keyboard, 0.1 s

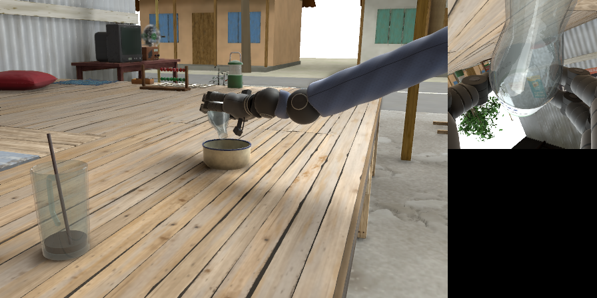R -16 206 1342, -51 20 84, -82 -41 -40, 57, tips 0 -40 176, 15 39 178, -15 40 178. Camera 349, 0 24 97, 100 0 0

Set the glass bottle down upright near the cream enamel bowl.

> a1 r1 k3 j2 x15
